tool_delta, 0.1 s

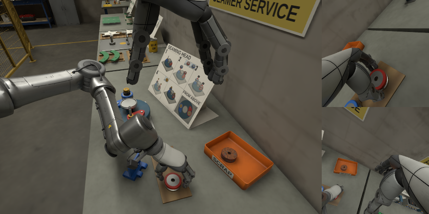R 15 124 255, 0 100 0, 100 0 8, 104, tips 9 -10 133, 25 112 135, 7 113 135, -11 113 131. L 28 565 338, 0 100 0, -99 0 17, 64, tips 12 -11 134, 26 -91 136, 7 -91 135, -11 -44 72. Camera 1457, -1 60 80, 100 2 0

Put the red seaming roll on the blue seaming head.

R500500500500500500500 L500500500500500499491t501495500i500504500m500505500r500500500
